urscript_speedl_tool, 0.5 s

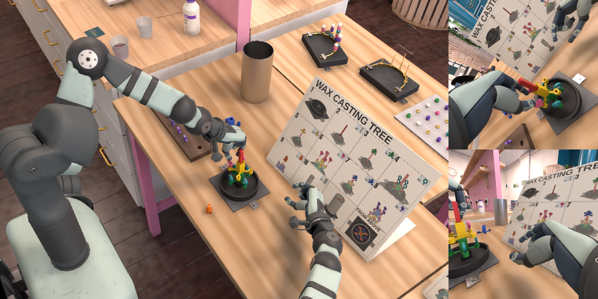R 198 1017 717, -58 52 62, 53 -34 78, 16, tips 13 19 104, 13 59 105, 6 37 62, -9 34 55. L 40 965 805, 1 100 1, -85 1 -53, 6, tips 13 -26 105, 13 -52 105, 5 -37 62, -8 -34 55. Base. Camera 1093, 1 76 65, 100 -1 0

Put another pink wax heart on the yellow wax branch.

speedl(in_tool([0.000, 0.000, 0.000, 0.00, 0.00, 0.00]), a=5) # right
rq_move(205) # right
set_thumb([0.000, 0.000, 0.000]) # right
set_index([0.000, 0.000, 0.000]) # right
set_middle([0.000, 0.000, 0.000]) # right
set_ring([0.000, 0.000, 0.000]) # right
speedl(in_tool([0.003, 0.021, 0.015, 0.01, 0.34, -0.22]), a=5) # left
rq_move(235) # left
set_thumb([0.000, 0.000, 0.000]) # left
set_index([0.000, 0.000, 0.000]) # left
set_middle([0.000, 0.000, 0.000]) # left
set_ring([0.000, 0.000, 0.000]) # left
set_base([0.000, 0.000, 0.000])
